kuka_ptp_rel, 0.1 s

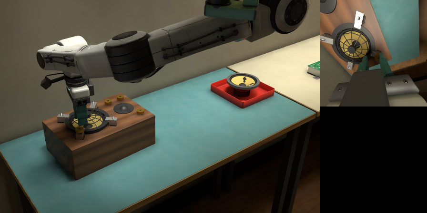R joints -45 80 105 76 -84 -73 106, 863 37 983, 0 0 -100, -65 76 0, 34. Torso joints 576. Base. Camera 329 967 1650, 25 -82 -51, -96 -29 0

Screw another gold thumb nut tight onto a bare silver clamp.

PTP_REL {A1 2.11, A2 -0.42, A3 -0.37, A4 0.10, A5 0.61, A6 -0.20, A7 -12.71}
SET_torso({t1 2.3})
